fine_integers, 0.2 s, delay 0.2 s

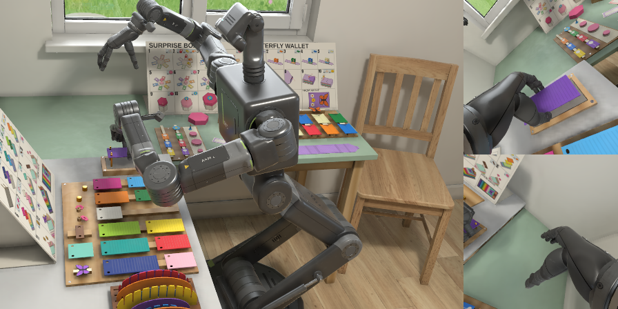R 368 -430 255, 0 0 -100, 100 0 0, 96, tips 15 -12 123, 21 106 124, 4 106 125, -13 107 122, -28 104 102. L 379 -188 59, -2 -2 -100, 8 100 -2, 52, tips 15 -13 125, 24 -80 125, 7 -80 125, -10 -43 56, -22 -42 51. Base. Camera 711 1493 1060, -33 -80 -50, -94 33 10
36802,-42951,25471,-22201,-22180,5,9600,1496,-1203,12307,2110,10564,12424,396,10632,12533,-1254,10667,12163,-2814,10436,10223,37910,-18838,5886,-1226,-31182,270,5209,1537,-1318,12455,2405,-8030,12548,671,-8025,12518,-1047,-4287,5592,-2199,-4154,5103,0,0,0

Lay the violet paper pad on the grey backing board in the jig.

36809,-42930,25478,-22197,-22176,17,9600,1492,-1200,12307,2113,10562,12425,393,10631,12533,-1256,10666,12164,-2816,10434,10224,37880,-18918,4285,-1231,-31184,276,3706,1733,-4226,11856,2283,-6629,12349,620,-6525,12129,-1022,-4253,5602,-2141,-4090,5100,-8,6,-3
